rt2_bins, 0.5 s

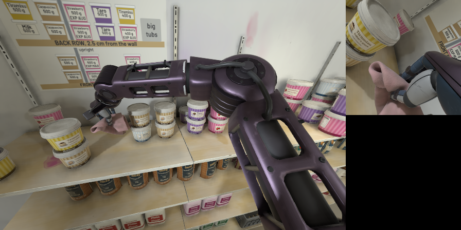R 541 148 1468, 30 -1 -95, 62 76 19, 11, tips 14 23 105, 19 46 107, 7 47 107, -10 37 102, -23 40 92. Base. Head -11 28. Camera 141 -18 1683, 87 -17 -47, -19 -98 0

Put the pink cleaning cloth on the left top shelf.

0 167 144 60 133 134 115 255 128 128 128 128 128 128 128 128 128 128 128 128 128 128 128 128 128 128 128 128
